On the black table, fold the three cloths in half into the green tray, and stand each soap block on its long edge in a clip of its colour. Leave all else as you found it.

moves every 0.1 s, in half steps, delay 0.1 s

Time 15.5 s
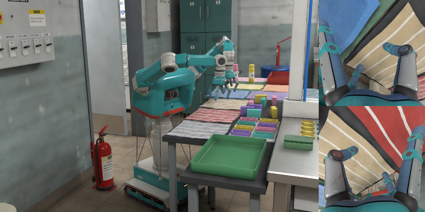C514 R585612741500600500408500540077t500454623i592500612m500545623r408500612e512559742 L607612794500600500592500460064t500539623i595500610m500462623r404500609e613545865

R505512507t500505500m500495500 L499512498t500498500i501500499m500504500
R502510505t500504499m500494499 L498510496t500499500i502500498m500501500
R500506504t500514497i502500498m500480495r498500499 L499506498
R500502504t500503500i504500496m500498500r496500497 L500502500m500499500
Rt500508499i503500497m500489498r497500498 Lm500499500
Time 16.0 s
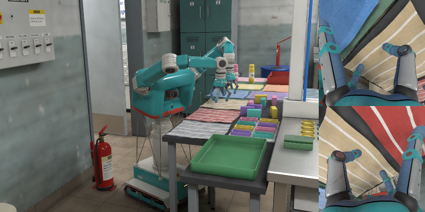C514 R586615743500600500408500540052t500466622i592500612m500531621r407500611e514561742 L608615793500600500592500460061t500538623i594500610m500463623r404500609e613547863

Rt500495502m500508502r497500498 L498498501
Rt500496501
hold
hold
R498502501 L498500501
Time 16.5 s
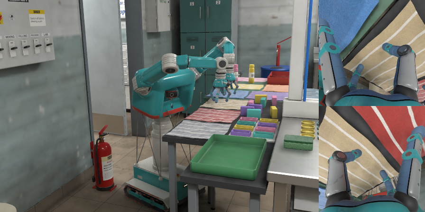C514 R586616743500600500408500540060t500463623i592500613m500537623r405500610e514561742 L608615793500600500592500460061t500538623i594500610m500463623r404500609e613547863

R498508501 L498506501
R498516501r498500498 L498514501
R498522501e502502499 L499518503
R498524501 L499522503
R499522503 L498520501
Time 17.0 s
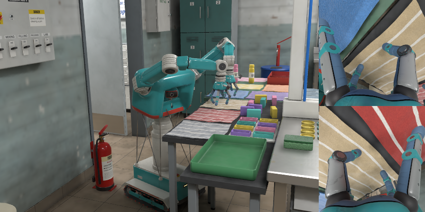C514 R586620743500600500408500540062t500462623i592500613m500538623r405500610e514561741 L608619793500600500592500460061t500538623i594500610m500463623r404500609e614548863

R498522501 L498518501
R500518500 L498514501
R500510500 L499510503
R498504501 L501504502
R498500501 L500500500
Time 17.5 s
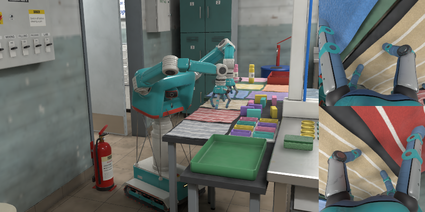C514 R586625743500600500408500540062t500462623i592500613m500538623r405500610e514563741 L607624793500600500592500460061t500538623i594500610m500463623r404500609e615549862

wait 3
R499498503 L499498503
R499500503 L499500503
hold
R498500501 L498500501
hold
